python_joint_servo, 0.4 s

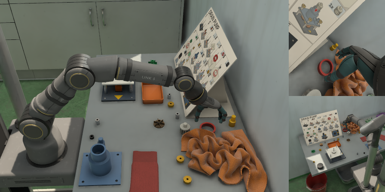R joints 1 35 3 70 -4 39 3, 651 22 60, 0 0 -100, 100 0 0, 71, tips 13 -3 104, 18 81 106, 3 81 105. Torso joints 374. Base. Camera 410 -754 809, 1 77 -63, 100 -3 -1
arm.servo_j([0.018, 0.603, 0.057, 1.215, -0.069, 0.683, 0.061])
arm.gripper.move(0.071)
arm.move_thumb(0.013, -0.003, 0.104)
arm.move_index(0.018, 0.081, 0.106)
arm.move_middle(0.003, 0.081, 0.105)
torso.move(0.374)
base.move(0.000, 0.000, 0.000)

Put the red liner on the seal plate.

arm.servo_j([0.026, 0.625, 0.064, 1.213, -0.064, 0.660, 0.045])
arm.gripper.move(0.072)
arm.move_thumb(0.013, -0.003, 0.105)
arm.move_index(0.018, 0.082, 0.105)
